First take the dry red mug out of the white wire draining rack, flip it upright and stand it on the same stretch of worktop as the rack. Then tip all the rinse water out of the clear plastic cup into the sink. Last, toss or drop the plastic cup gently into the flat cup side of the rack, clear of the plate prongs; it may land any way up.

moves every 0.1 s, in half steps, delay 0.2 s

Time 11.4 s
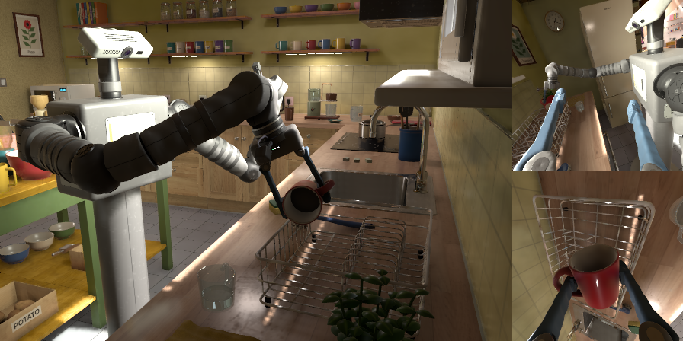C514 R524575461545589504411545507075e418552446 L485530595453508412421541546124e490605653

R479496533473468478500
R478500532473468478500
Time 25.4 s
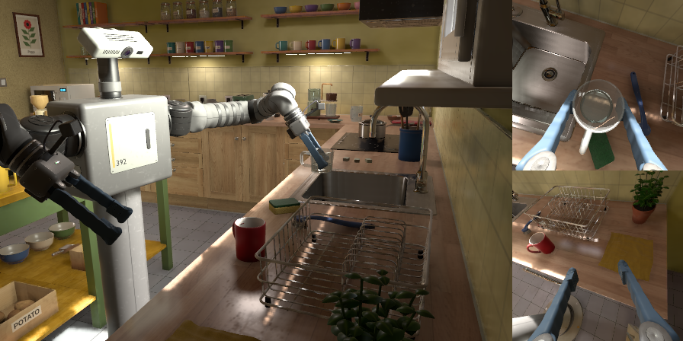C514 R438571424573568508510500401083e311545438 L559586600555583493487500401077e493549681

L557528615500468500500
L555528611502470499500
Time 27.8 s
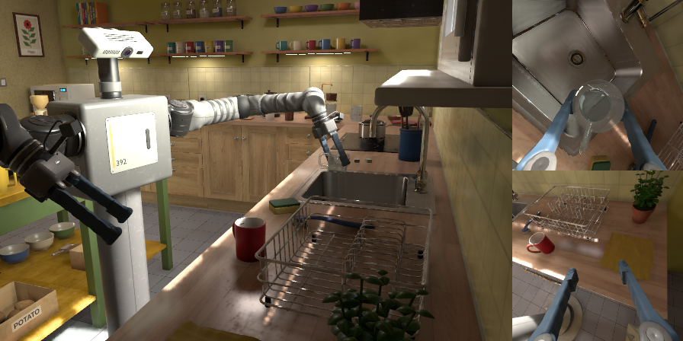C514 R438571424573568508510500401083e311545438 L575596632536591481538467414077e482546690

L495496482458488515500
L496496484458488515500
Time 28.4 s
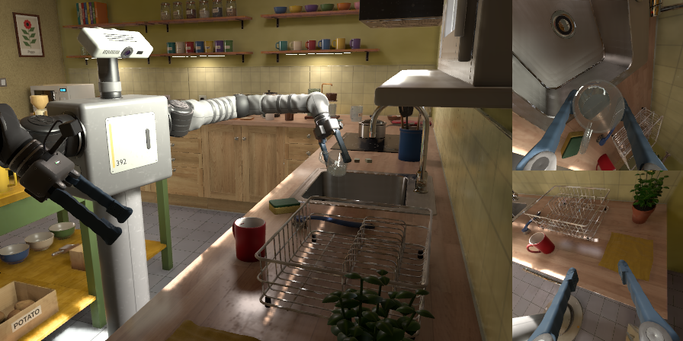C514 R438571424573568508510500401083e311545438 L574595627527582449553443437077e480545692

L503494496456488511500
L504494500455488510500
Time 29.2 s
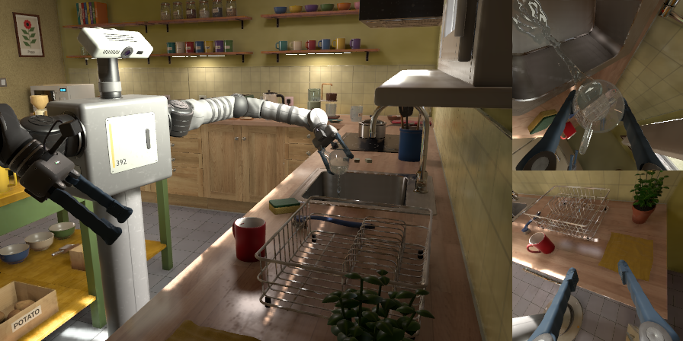C514 R438571424573568508510500401083e311545438 L576593627528545415568428484077e477546694

L506490512455488505500
L507494514455488505500
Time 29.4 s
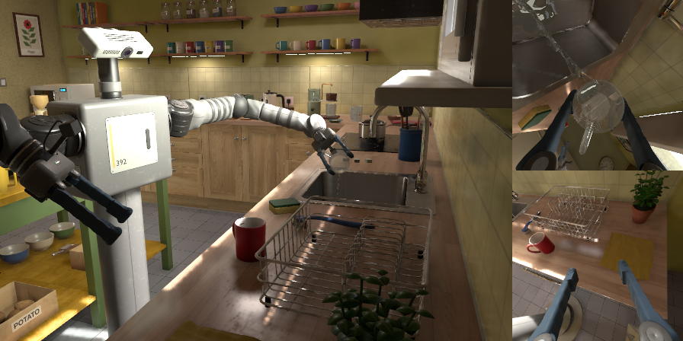C514 R438571424573568508510500401083e311545438 L576593628530536412569428493077e477547694

L506494515459488503500
L506494515463490503500
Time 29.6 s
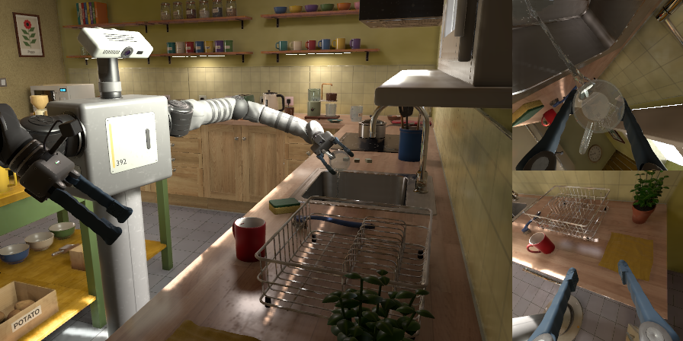C514 R438571424573568508510500401083e311545438 L576592629533524409570429506077e477548693

L503494510471492501500
L502496508479494502500
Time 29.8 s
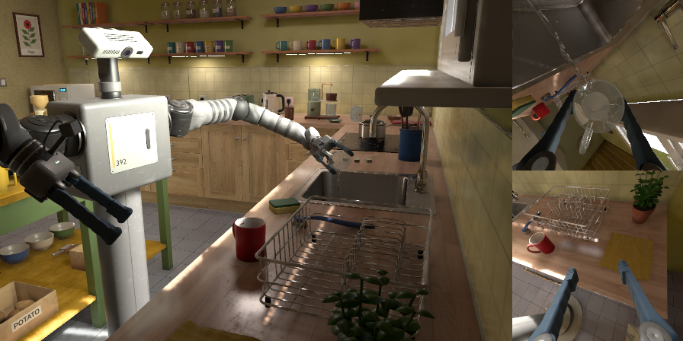C514 R438571424573568508510500401083e311545438 L577592630536513408570431517077e478549693

hold
hold
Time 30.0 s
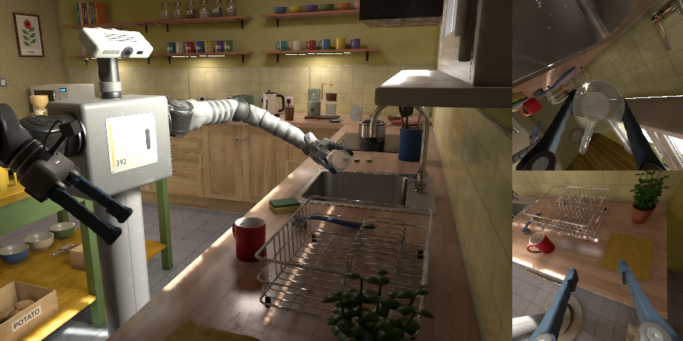C514 R438571424573568508510500401083e311545438 L577591631538505408570433525077e479550692

L500500500
hold
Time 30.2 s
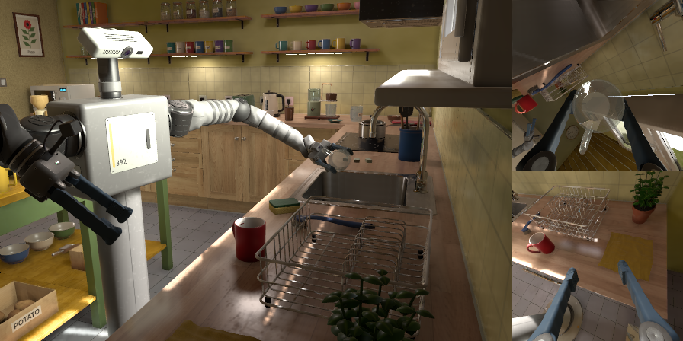C514 R438571424573568508510500401083e311545438 L577591631539502408570434528077e479550692

hold
hold
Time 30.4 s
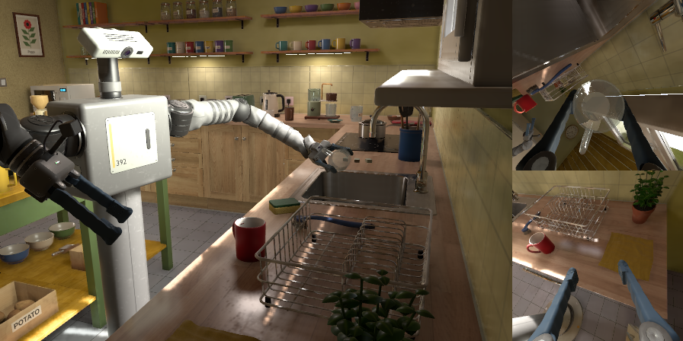C514 R438571424573568508510500401083e311545438 L577591631539502408570434528077e479550692

hold
L498496496500504496500
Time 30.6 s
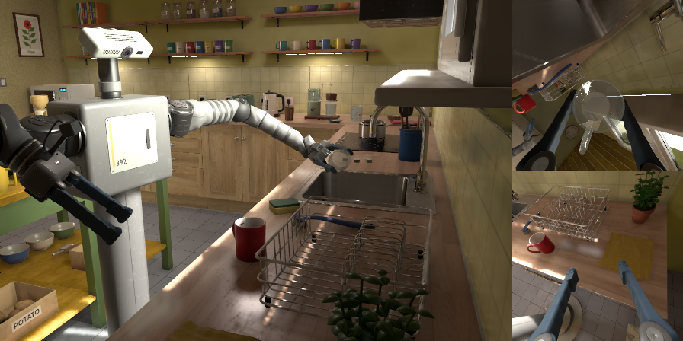C514 R438571424573568508510500401083e311545438 L577591631539502408570434528077e479550692

L497492495502506490500
L496488488502512481500
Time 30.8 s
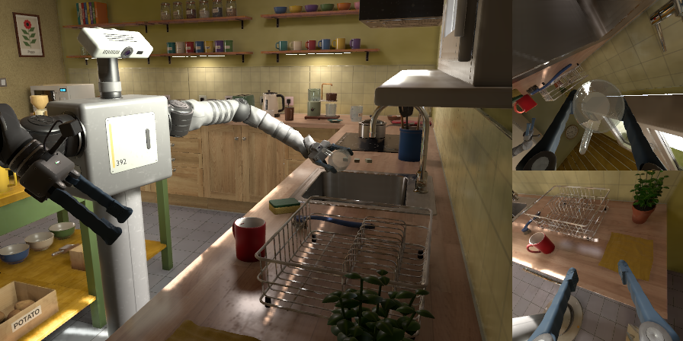C514 R438571424573568508510500401083e311545438 L577591631539502408570434528077e479550692

L494484485505516475500
L493482479506520468500
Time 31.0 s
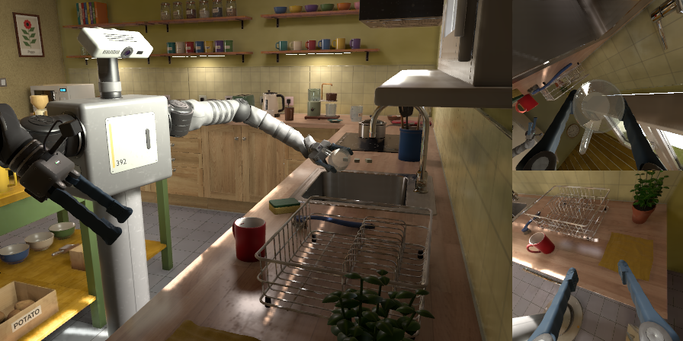C514 R438571424573568508510500401083e311545438 L577590631537501407568431526077e480550691

L491478473507522465500
L488478463506524463500
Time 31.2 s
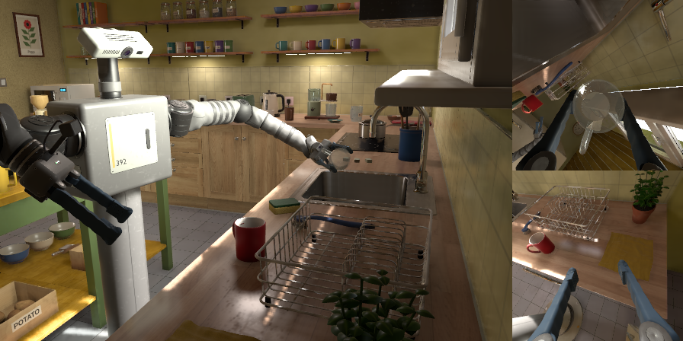C514 R438571424573568508510500401083e311545438 L576589629530500405562424520077e483551690

L486478455507526461500
L483480446507526461500
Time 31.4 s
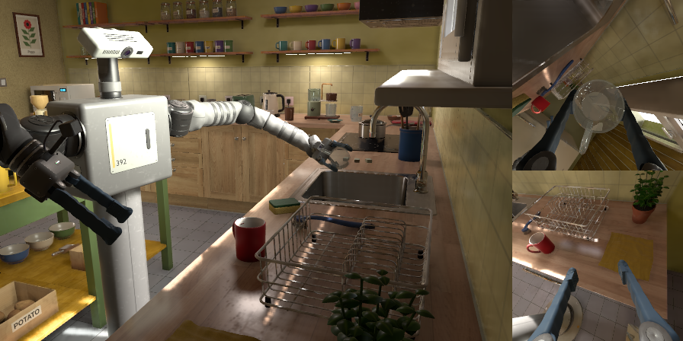C514 R438571424573568508510500401083e311545438 L575587626523499403554417514077e485552688

L480480436507526461500
L478482428508524462500
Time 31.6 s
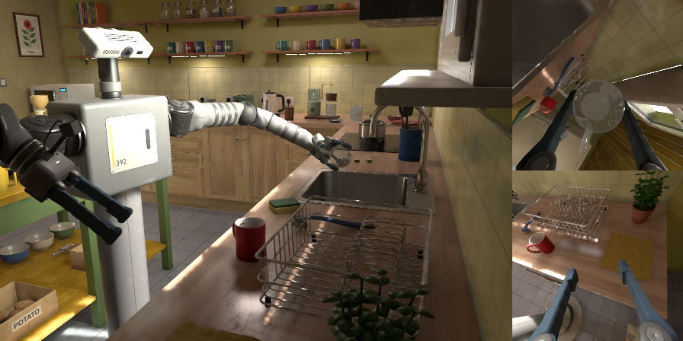C514 R438571424573568508510500401083e311545438 L574585621515499401544410508077e488553685

L477484420508524462500
L475484416508524462500
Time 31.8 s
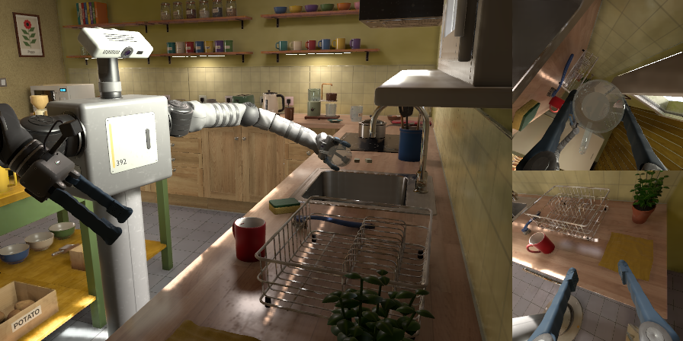C514 R438571424573568508510500401083e311545438 L572583615507500400533406502077e490554683

L475484412507526461500
L475484412507526461500
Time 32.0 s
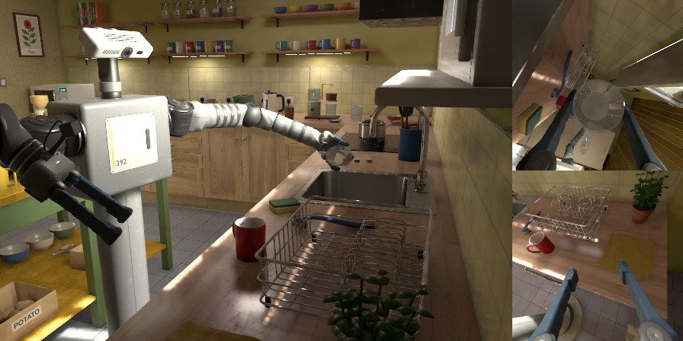C514 R438571424573568508510500401083e311545438 L570582609501501400525403499077e492554681

L475484412508526462500e530494467
L475484412508524462500e530490467
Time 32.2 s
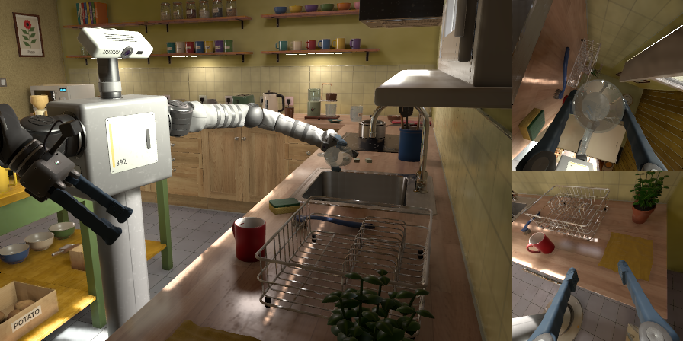C514 R438571424573568508510500401083e311545438 L568581602494504400512401495077e495554678

L475484412508524462500
L475486412508526462500
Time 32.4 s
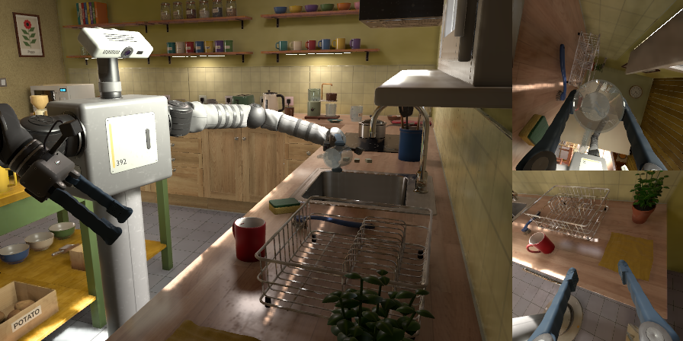C514 R438571424573568508510500401083e311545438 L566579592485509402497400492077e497553675

L475486412507526461500
L476486414507524461500
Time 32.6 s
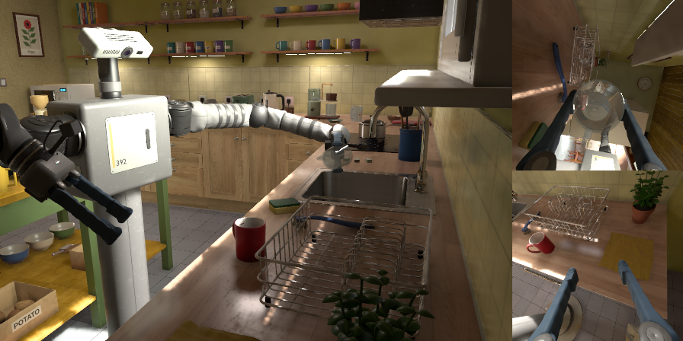C514 R438571424573568508510500401083e311545438 L563578583478513403485402490077e500553672

L475486412507524461500
L475488412508524462500
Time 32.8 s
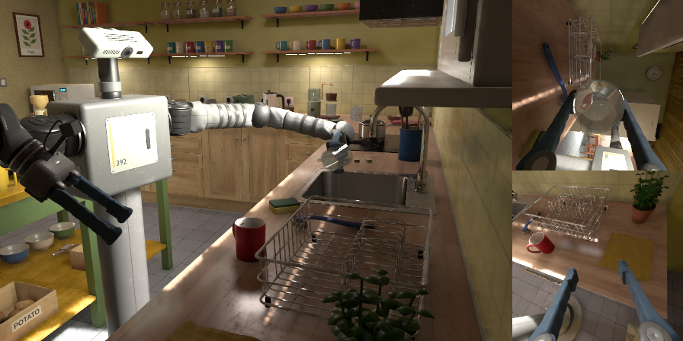C514 R438571424573568508510500401083e311545438 L561577576473518406472405490077e503552668

L475490412508524462500
L476492411508524462500
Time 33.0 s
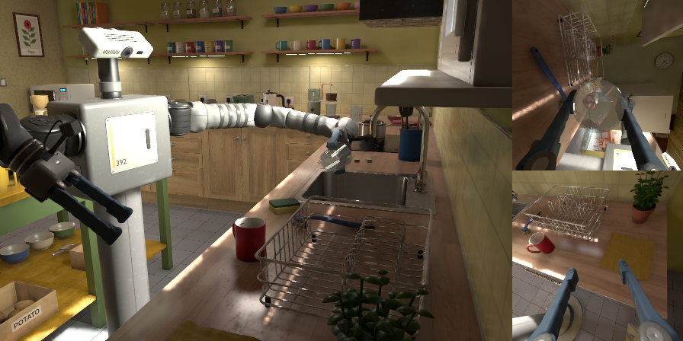C514 R438571424573568507510500401083e311545438 L559576568468524408460409490077e506551664

L475492407508524462500e531476439
L474498406508524462500
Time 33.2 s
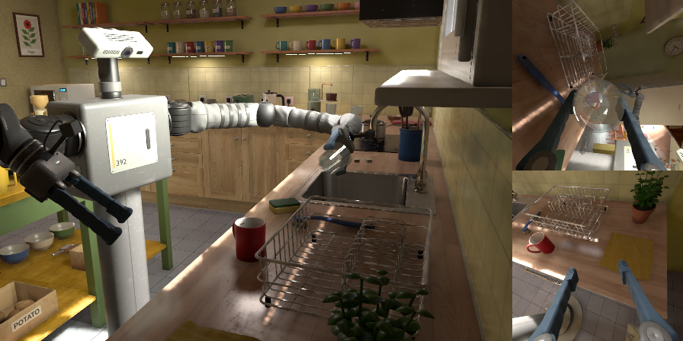C514 R438571424573568507510500401083e311545438 L557575560464530412448415492077e508550659

L474500406507526461500
L475504405507526461500
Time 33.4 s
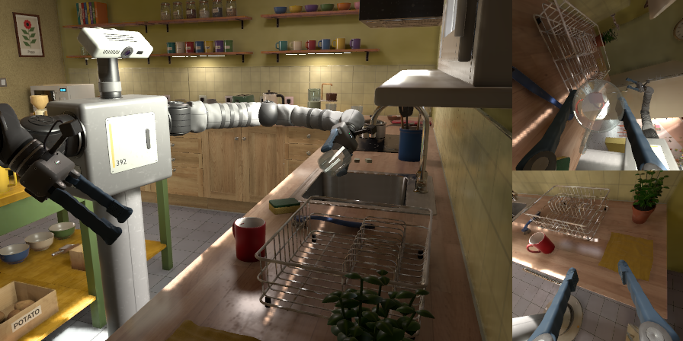C514 R438571424573568507510500401083e311545438 L555574553462535414441420493077e511548653

L475504403508524462500
L474504401508524462500
